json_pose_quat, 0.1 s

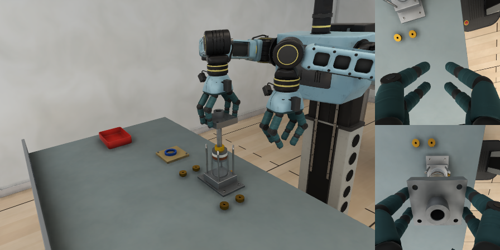R 523 -3 230, 0 0 -100, -100 1 0, 74, tips 19 -45 131, 19 45 132, -19 45 132, -19 -45 132. L 469 191 211, 0 -1 -100, -96 27 0, 22, tips 19 19 131, 19 -19 131, -19 -19 131, -19 19 131. Base. Camera 1025 622 530, -49 -79 -37, -83 55 -6
{"right": {"position": [0.523, -0.003, 0.230], "rotation": [0.002, 0.705, -0.710, -0.001], "gripper": 0.074, "thumb": [0.019, -0.045, 0.131], "index": [0.019, 0.045, 0.132], "middle": [-0.019, 0.045, 0.132], "ring": [-0.019, -0.045, 0.132]}, "left": {"position": [0.469, 0.191, 0.211], "rotation": [0.002, 0.604, -0.797, 0.002], "gripper": 0.022, "thumb": [0.019, 0.019, 0.131], "index": [0.019, -0.019, 0.131], "middle": [-0.019, -0.019, 0.131], "ring": [-0.019, 0.019, 0.131]}, "base": [0.000, 0.000, 0.000]}

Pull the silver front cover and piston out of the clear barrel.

{"right": {"position": [0.523, -0.003, 0.245], "gripper": 0.059, "thumb": [0.019, -0.029, 0.130], "index": [0.019, 0.017, 0.128], "middle": [-0.019, 0.019, 0.129], "ring": [-0.019, -0.018, 0.129]}, "left": {"thumb": [0.019, 0.019, 0.132], "index": [0.019, -0.020, 0.131], "middle": [-0.019, -0.020, 0.131], "ring": [-0.019, 0.020, 0.131]}}
